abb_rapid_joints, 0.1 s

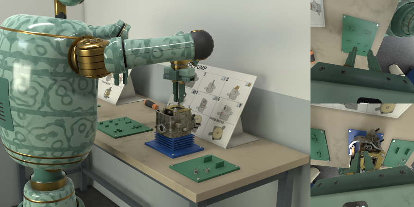R joints 106 31 -100 100 -115 100 -162, 485 -120 185, 0 0 -100, 35 -94 0, 12. L joints 94 41 -80 123 134 -122 34, 394 149 212, 0 1 -100, -100 0 0, 30. Torso joints 313. Base. Camera -551 -1404 606, 57 78 -26, 81 -58 1
T_ROB_R: MoveAbsJ [105.8,30.6,-100.0,100.1,-115.1,99.5,-162.3], vmax, fine, tool0;
T_ROB_R: g_MoveTo 12.2;
T_ROB_L: MoveAbsJ [94.0,41.1,-79.7,123.0,133.7,-122.2,33.8], vmax, fine, tool0;
T_ROB_L: g_MoveTo 30.0;
Set_torso [313.4];
Set_base [0.0,0.0,0.0];

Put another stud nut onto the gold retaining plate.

T_ROB_R: MoveAbsJ [105.5,30.5,-100.1,100.0,-115.3,99.3,-162.1], vmax, fine, tool0;
T_ROB_R: g_MoveTo 0.0;
Set_base [0.0,0.1,0.0];
